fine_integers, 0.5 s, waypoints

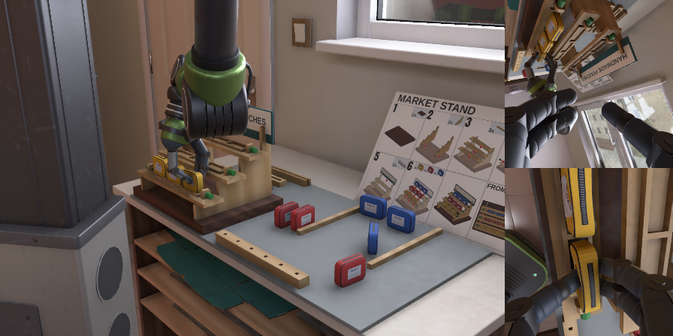R 510 -5 979, 21 -15 -97, 78 -57 26, 8, tips 0 -13 145, 12 13 147, -12 11 146. L 627 305 1174, 11 -92 -38, 91 -6 41, 25, tips 0 22 146, 12 -20 147, -12 -20 147. Base. Camera -649 -429 1419, 92 22 -33, 23 -97 -3
51003,-523,97859,25915,13145,1816,825,0,-1334,14545,1152,1254,14693,-1151,1149,14604,62741,30463,117439,16470,11669,-6480,2479,0,2154,14586,1151,-2037,14656,-1151,-2034,14688,0,0,0

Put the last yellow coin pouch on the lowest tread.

51048,-489,97874,25923,13098,1914,1647,0,-1847,14547,1152,1753,14693,-1151,1766,14626,62786,30459,117415,16462,11672,-6491,2469,0,2187,14616,1151,-2027,14661,-1151,-2023,14693,16,29,1
